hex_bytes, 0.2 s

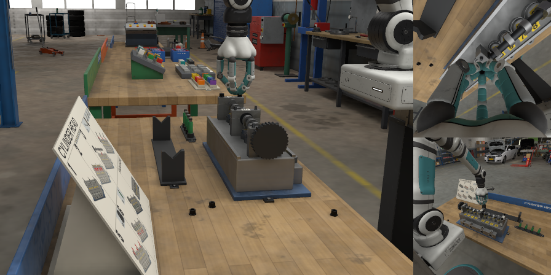R 87 230 1371, 2 100 5, 100 -2 -2, 9, tips 0 -12 146, 11 -4 145, 8 10 145, -8 11 146, -12 -4 146. Base. Camera 466, 0 26 96, 100 -1 0

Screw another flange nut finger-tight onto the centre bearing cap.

7FD800816800800800FFF800800800800800800800800800800800800800800800800800800
